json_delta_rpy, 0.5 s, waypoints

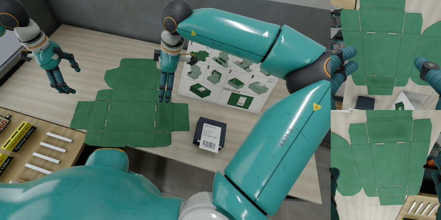R 452 -129 259, 0 11 -99, -100 -5 -1, 126, tips 0 -75 146, 12 74 147, -12 74 147. L 432 198 262, 2 -11 -99, 100 6 1, 80, tips 0 49 146, 12 -48 147, -12 -48 147. Base. Camera 99 -154 706, 47 3 -88, 8 -100 1

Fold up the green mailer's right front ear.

{"right": {"position": {"x": -25.4, "y": -8.7, "z": -37.9}, "rotation": {"roll": -0.2, "pitch": -2.3, "yaw": 17.5}, "grip": 0.85, "thumb": {"thumb_x": 0.0, "thumb_y": 12.0, "thumb_z": 0.0}, "index": {"index_x": 0.0, "index_y": -12.0, "index_z": 0.0}, "middle": {"middle_x": 0.0, "middle_y": -12.0, "middle_z": 0.0}}, "left": {"position": {"x": -0.8, "y": -35.9, "z": -45.6}, "thumb": {"thumb_x": 0.0, "thumb_y": 0.4, "thumb_z": 0.5}, "index": {"index_x": 0.0, "index_y": 0.0, "index_z": -0.1}, "middle": {"middle_x": 0.0, "middle_y": 0.0, "middle_z": -0.1}}, "base": {"forward": 0.4, "left": 0.5, "turn_left": 0.0}}
